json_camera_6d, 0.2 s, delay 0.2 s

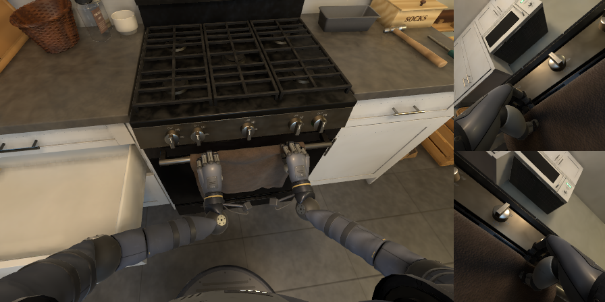R 209 -2 778, -12 -49 86, -6 -87 -50, 23, tips 15 25 125, 21 63 126, 3 64 126, -13 62 122, -28 58 109. L -49 28 756, -13 -49 86, 6 87 50, 21, tips 15 -27 124, 21 -63 126, 4 -64 126, -12 -61 122, -28 -58 109. Base. Camera 1397, 0 -58 -81
{"right": {"position": [0.209, -0.002, 0.778], "rotation": [-0.991, 0.112, -0.075, -0.060, -0.866, -0.497], "gripper": 0.023, "thumb": [0.015, 0.025, 0.125], "index": [0.021, 0.063, 0.126], "middle": [0.003, 0.064, 0.126], "ring": [-0.013, 0.062, 0.122], "little": [-0.028, 0.058, 0.109]}, "left": {"position": [-0.049, 0.028, 0.756], "rotation": [0.990, -0.113, 0.085, 0.056, 0.866, 0.497], "gripper": 0.021, "thumb": [0.015, -0.027, 0.124], "index": [0.021, -0.063, 0.126], "middle": [0.004, -0.064, 0.126], "ring": [-0.012, -0.061, 0.122], "little": [-0.028, -0.058, 0.109]}, "base": [0.000, 0.000, 0.000]}

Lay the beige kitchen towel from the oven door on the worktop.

{"right": {"position": [0.211, 0.001, 0.775], "rotation": [-0.991, 0.110, -0.078, -0.057, -0.868, -0.493], "gripper": 0.001, "thumb": [0.016, 0.041, 0.121], "index": [0.020, 0.055, 0.124], "middle": [0.004, 0.059, 0.124], "ring": [-0.012, 0.059, 0.121], "little": [-0.028, 0.058, 0.109]}, "left": {"position": [-0.049, 0.032, 0.754], "rotation": [0.990, -0.113, 0.086, 0.057, 0.869, 0.491], "gripper": 0.000, "thumb": [0.016, -0.040, 0.121], "index": [0.021, -0.055, 0.123], "middle": [0.004, -0.059, 0.125], "ring": [-0.013, -0.059, 0.121], "little": [-0.028, -0.058, 0.109]}, "base": [0.000, 0.000, 0.000]}
